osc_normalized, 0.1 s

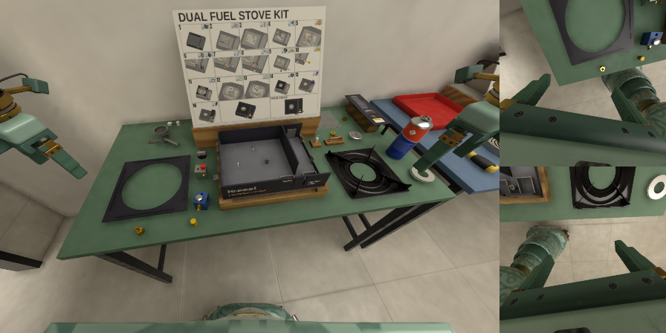R 401 -398 279, 0 1 -100, 34 -94 -1, 110. L 400 414 256, 0 0 -100, -34 -94 1, 110. Base. Head 0 50. Camera 152 2 546, 64 0 -76, 0 -100 0

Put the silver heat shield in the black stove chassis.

[0.000, 0.000, 0.000, 0.000, 0.000, 0.000, -1.00, 0.000, 0.000, 0.000, 0.000, 0.000, 0.000, -1.00, 0.052, -0.106, 0.051, 0.000, 0.000]
